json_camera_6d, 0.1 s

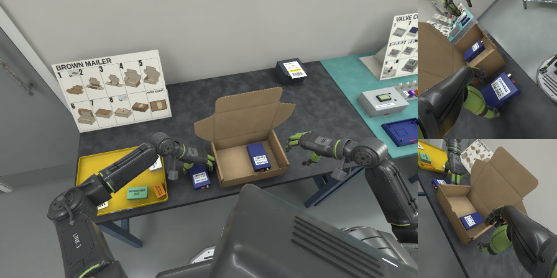R 304 58 780, -16 44 89, -70 -69 21, 56, tips 15 11 125, 21 82 126, 4 82 125, -13 82 121, -27 85 109. L -42 118 883, 0 55 84, -98 17 -11, 81, tips 15 1 125, 24 -94 125, 6 -95 125, -10 -40 66, -21 -39 60. Base. Camera 848, -1 -54 -84
{"right": {"position": [0.304, 0.058, 0.780], "rotation": [-0.699, 0.582, -0.416, -0.696, -0.687, 0.209], "gripper": 0.056, "thumb": [0.015, 0.011, 0.125], "index": [0.021, 0.082, 0.126], "middle": [0.004, 0.082, 0.125], "ring": [-0.013, 0.082, 0.121], "little": [-0.027, 0.085, 0.109]}, "left": {"position": [-0.042, 0.118, 0.883], "rotation": [0.206, 0.819, -0.536, -0.979, 0.174, -0.109], "gripper": 0.081, "thumb": [0.015, 0.001, 0.125], "index": [0.024, -0.094, 0.125], "middle": [0.006, -0.095, 0.125], "ring": [-0.010, -0.040, 0.066], "little": [-0.021, -0.039, 0.060]}, "base": [0.000, 0.000, 0.000]}

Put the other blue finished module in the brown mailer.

{"right": {"position": [0.304, 0.058, 0.780], "rotation": [-0.699, 0.582, -0.415, -0.696, -0.687, 0.209], "gripper": 0.055, "thumb": [0.015, 0.011, 0.125], "index": [0.021, 0.082, 0.126], "middle": [0.004, 0.082, 0.125], "ring": [-0.013, 0.082, 0.121], "little": [-0.027, 0.086, 0.109]}, "left": {"position": [-0.043, 0.124, 0.887], "rotation": [0.256, 0.808, -0.531, -0.967, 0.216, -0.138], "gripper": 0.081, "thumb": [0.015, 0.001, 0.125], "index": [0.024, -0.094, 0.125], "middle": [0.006, -0.095, 0.125], "ring": [-0.010, -0.040, 0.066], "little": [-0.021, -0.039, 0.060]}, "base": [0.000, 0.000, 0.000]}
